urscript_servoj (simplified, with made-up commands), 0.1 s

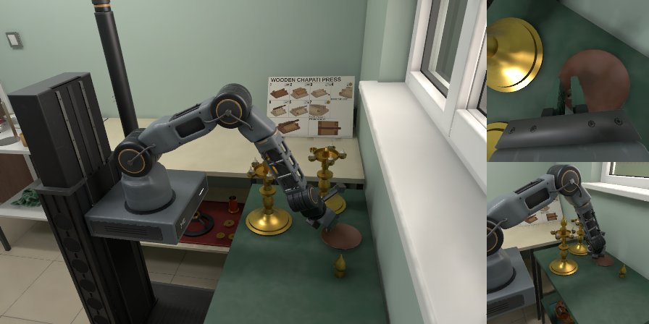R joints -5 58 95 101 26 44, 611 127 40, 45 47 -76, 72 -69 0, 14. Torso joints 486. Base. Camera 579 -804 757, -22 85 -47, 97 22 -6
servoj([-0.0845, 1.0073, 1.6635, 1.7686, 0.4514, 0.7654])
rq_move(217)
set_torso([0.486])
set_base([0.000, 0.000, 0.0000])

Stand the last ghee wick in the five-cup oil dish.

servoj([-0.0893, 0.9543, 1.6951, 1.7092, 0.4497, 0.8224])
rq_move(226)
